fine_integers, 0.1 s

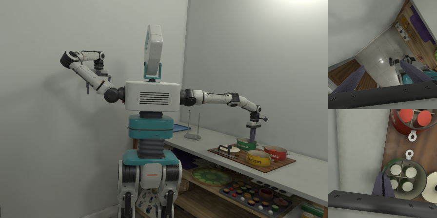R 188 -812 43, 0 0 -100, -44 90 0, 3. L 331 341 363, 0 0 -100, 0 -100 0, 128. Base. Camera -1401 212 527, 97 -20 -15, -19 -98 6
18837,-81170,4272,-7071,30601,-1,342,33062,34098,36289,31413,5,1,12800,0,0,0

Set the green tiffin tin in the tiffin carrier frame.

18838,-81170,5122,-7129,30590,-12,0,33063,34094,36292,31414,5,0,12800,0,-1,0
